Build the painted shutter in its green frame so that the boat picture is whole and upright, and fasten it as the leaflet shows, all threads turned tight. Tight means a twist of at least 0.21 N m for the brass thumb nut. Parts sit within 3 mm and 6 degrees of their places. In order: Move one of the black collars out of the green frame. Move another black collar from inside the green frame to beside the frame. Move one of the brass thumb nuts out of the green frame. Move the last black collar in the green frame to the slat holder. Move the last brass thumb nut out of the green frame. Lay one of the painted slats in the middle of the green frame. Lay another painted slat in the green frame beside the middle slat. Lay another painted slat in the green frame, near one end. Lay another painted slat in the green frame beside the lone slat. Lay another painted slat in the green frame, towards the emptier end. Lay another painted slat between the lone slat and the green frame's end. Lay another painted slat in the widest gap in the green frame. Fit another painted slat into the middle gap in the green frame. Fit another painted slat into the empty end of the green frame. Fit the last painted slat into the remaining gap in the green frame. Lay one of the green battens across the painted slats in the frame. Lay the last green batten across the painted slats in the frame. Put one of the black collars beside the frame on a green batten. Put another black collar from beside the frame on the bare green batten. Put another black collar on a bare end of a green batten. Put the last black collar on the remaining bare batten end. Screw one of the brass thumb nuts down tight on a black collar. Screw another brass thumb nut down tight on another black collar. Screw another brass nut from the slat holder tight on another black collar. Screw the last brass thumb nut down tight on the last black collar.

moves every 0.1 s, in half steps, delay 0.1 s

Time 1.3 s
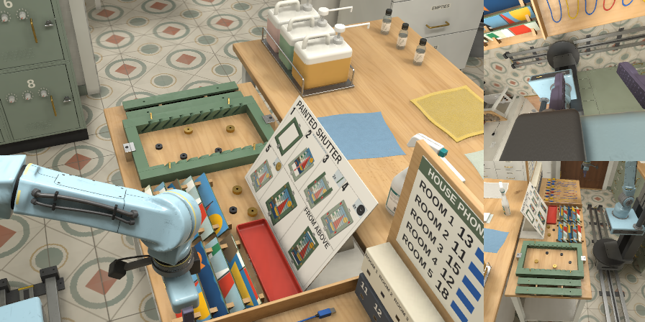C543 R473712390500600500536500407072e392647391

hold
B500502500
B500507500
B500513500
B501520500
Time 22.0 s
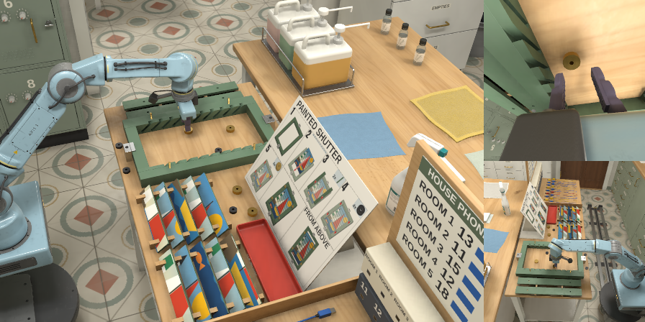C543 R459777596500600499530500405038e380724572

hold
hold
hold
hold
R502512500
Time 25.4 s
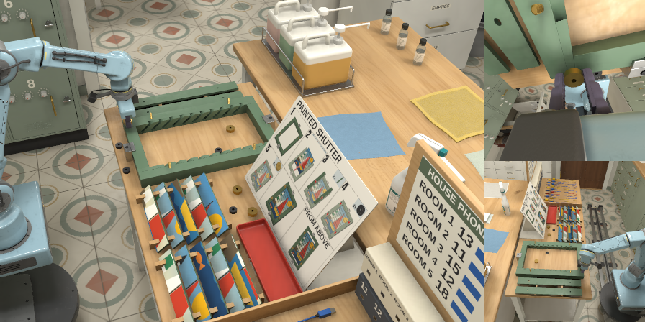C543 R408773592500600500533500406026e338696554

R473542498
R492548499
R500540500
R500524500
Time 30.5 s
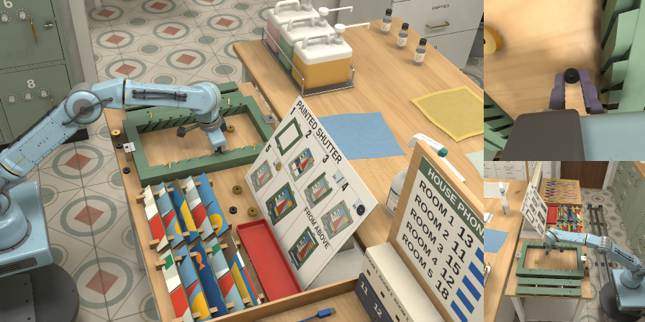C543 R484784573518598506533499405021e394732560

R500488500
R500466500
R502444489
R505432471
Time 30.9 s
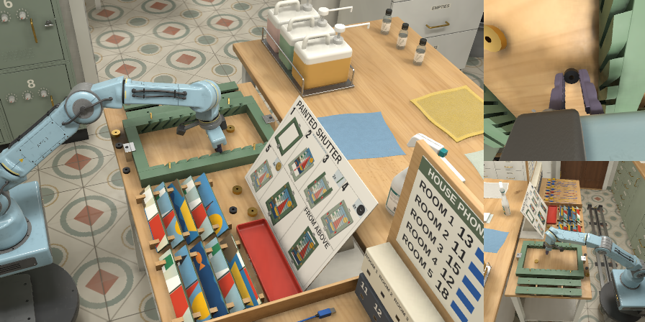C543 R484779572518598506533499405021e394731559

R511448445
R517476420
R523502405
R522516401502498500500
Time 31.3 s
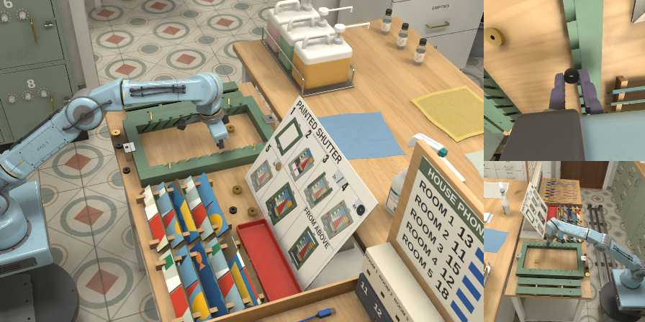C543 R487770558518598506533499405021e398733550

R518526414
R514536435
R510546462
R504550485
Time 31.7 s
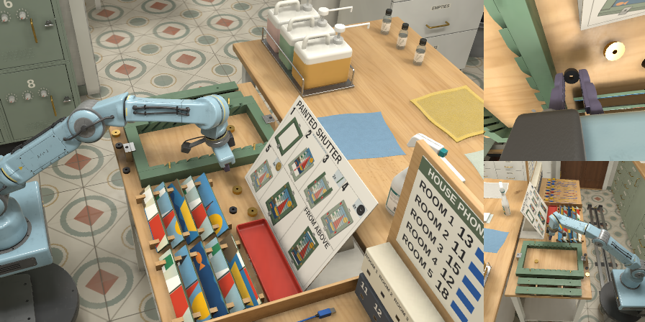C543 R491776542518598507534500406021e400734542

R499540496
R500522500
R500508500
hold
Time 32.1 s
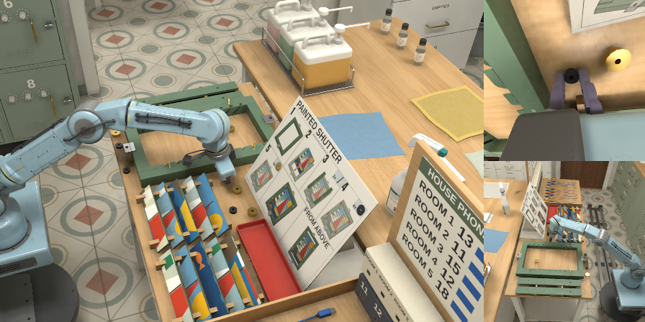C543 R491784541518598507533500406021e400734543

R500500500
hold
hold
R500500500500500500516
hold
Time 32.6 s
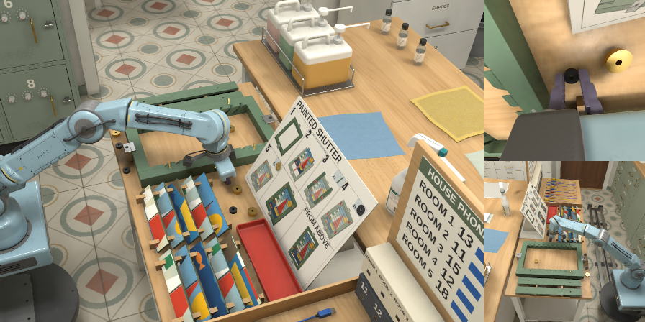C543 R491784541518598507533500406023e400734543

hold
hold
R500486500
R498464502
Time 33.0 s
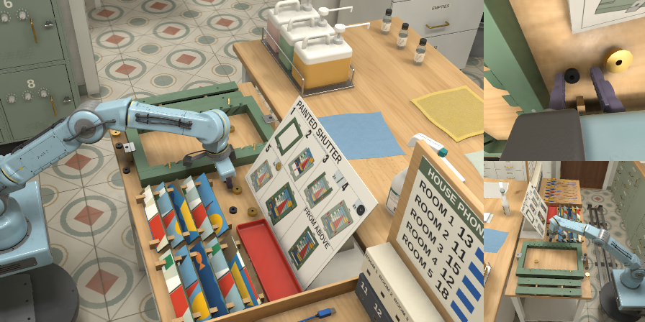C543 R491783541518598507534500406037e400734543

R498446525499500496500
R501440559503500491500
R502450587504500489500
R502470599506500487500e482490552
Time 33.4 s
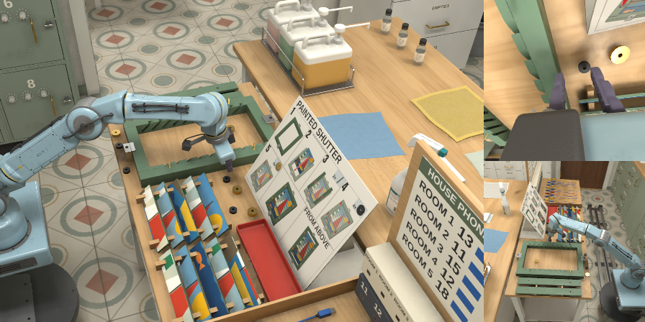C543 R491771552523597508533500406037e398732547

R503486607506498485500
R504494609506498485500
R503500607506500485500
R503504607506500485500
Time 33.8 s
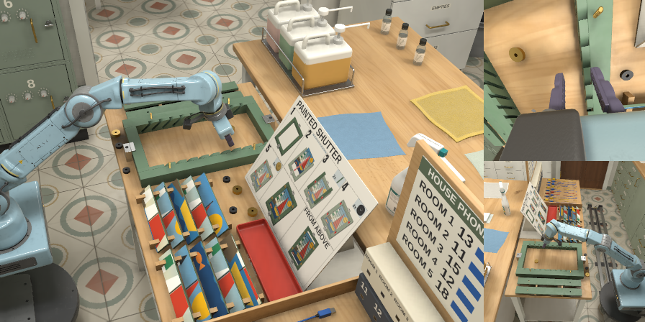C543 R492769576534593512534500406037e394731559

R503512603506500485500
R504524597506500487500
R502530577504500489500
R502530550
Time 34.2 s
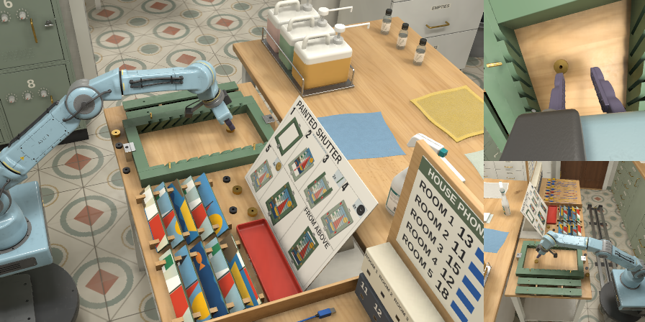C543 R493774597543589516534500406037e391733569

R500518524501498496500
R501510508
hold
hold
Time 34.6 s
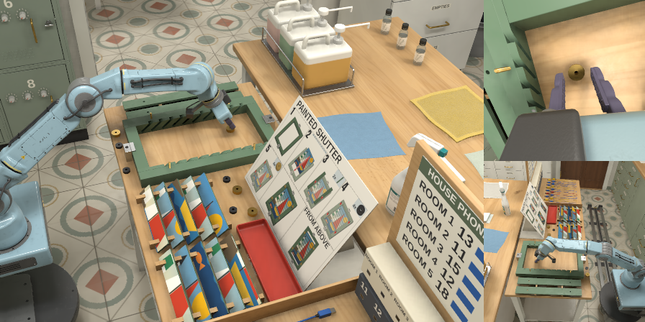C543 R493776600545588516535500406037e391734570

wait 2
R502514498500502500500
R504528497
R504532497
R502526498
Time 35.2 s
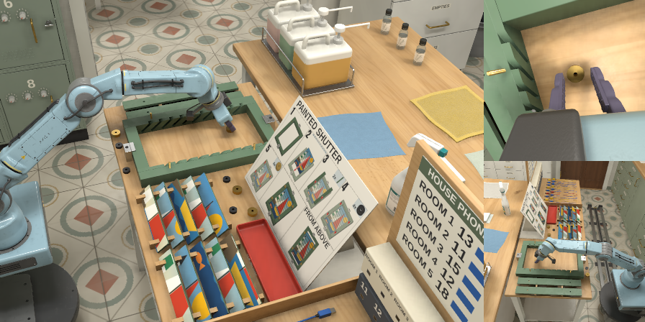C543 R493780599545588516534500406037e391734570

R502514498
R502508498
hold
hold
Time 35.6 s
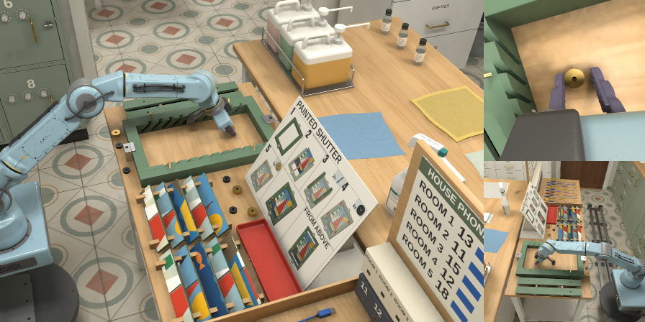C543 R494783599545588516534500406037e391735570

R500500498500500500463
hold
hold
hold
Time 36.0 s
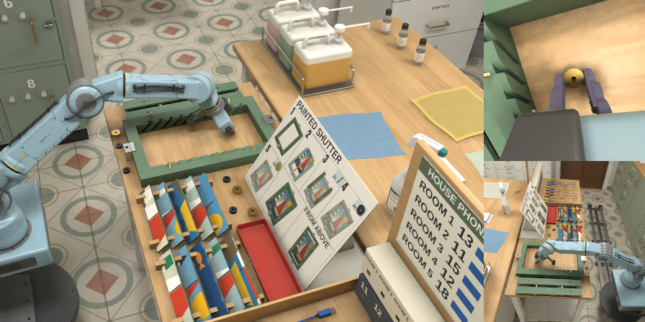C543 R494783599545588516534500406026e391734570

hold
hold
R500496500
R500476500
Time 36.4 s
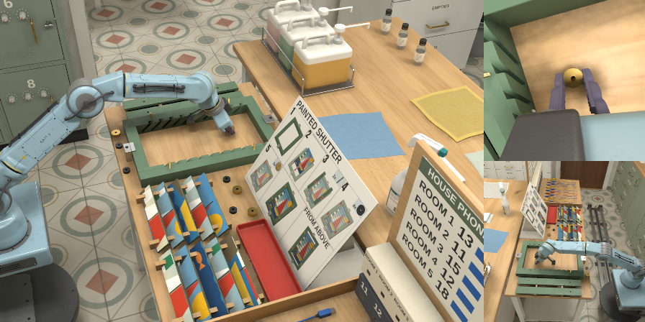C543 R494783599545588516534500406025e391734570

R495454497
R469450475
R443458451
R425468435
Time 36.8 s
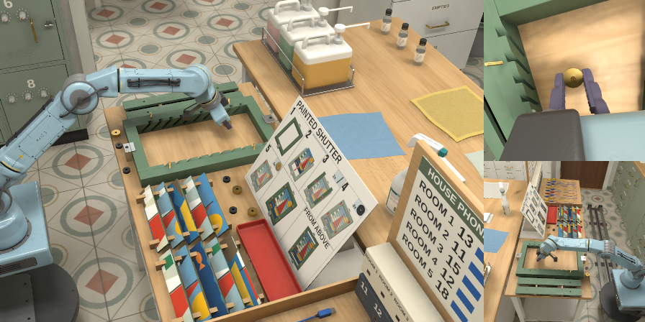C543 R487773593545588516534500406025e384725567

R420486434
R420496432
R422498432e427440465
R422500432
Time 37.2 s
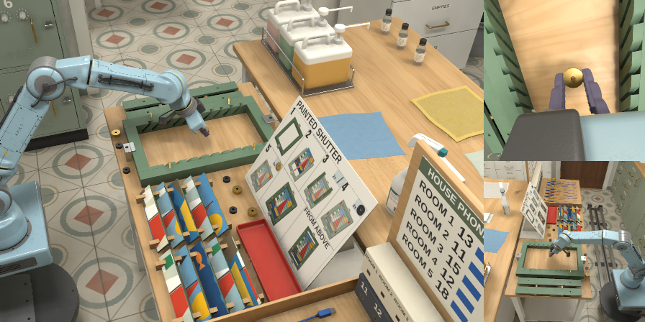C543 R472771580545588516534500406025e372711560

R420500432
R420500430
R420500430
R422500432
